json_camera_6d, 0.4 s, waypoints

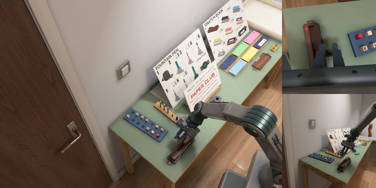R 195 233 1404, -46 70 55, -64 -69 34, 13. Base. Camera 1389, -7 -58 -81
{"arm": {"position": [0.195, 0.233, 1.404], "rotation": [-0.617, 0.191, -0.763, -0.639, -0.687, 0.345], "gripper": 0.013}, "base": [0.000, 0.000, 0.000]}

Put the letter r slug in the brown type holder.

{"arm": {"position": [0.212, 0.242, 1.397], "rotation": [-0.537, 0.243, -0.808, -0.728, -0.617, 0.299], "gripper": 0.000}, "base": [0.000, 0.000, 0.000]}
